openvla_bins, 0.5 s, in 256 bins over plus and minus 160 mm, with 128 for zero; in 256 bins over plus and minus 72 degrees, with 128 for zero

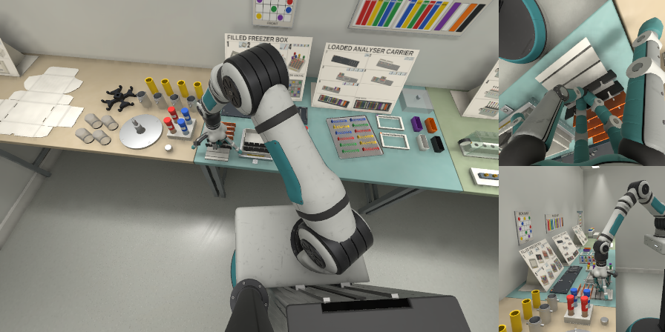R -147 -102 966, 0 45 89, 11 -89 45, 2, tips 0 -8 146, 108 -35 133, 7 7 148, -6 7 148, -110 -35 132. Base. Camera 855, 0 -45 -89

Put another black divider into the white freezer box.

154 104 90 129 127 129 0 128 128 128 125 129 130 128 128 128 127 129 129 133 130 132 128 128 128
